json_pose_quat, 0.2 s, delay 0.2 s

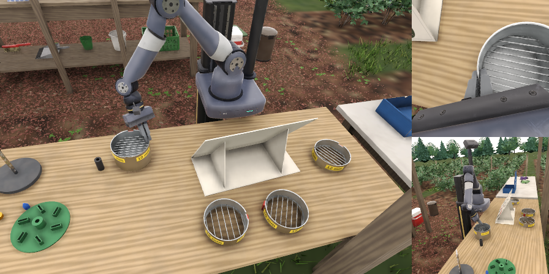R 247 -385 75, 46 21 -86, 43 -90 0, 5. Base. Camera 994 -352 835, -67 20 -72, 23 97 5
{"arm": {"position": [0.247, -0.385, 0.075], "rotation": [0.056, -0.941, -0.212, -0.256], "gripper": 0.005}, "base": [0.000, 0.000, 0.000]}

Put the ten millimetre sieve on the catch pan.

{"arm": {"position": [0.247, -0.384, 0.075], "rotation": [0.056, -0.941, -0.212, -0.257], "gripper": 0.020}}
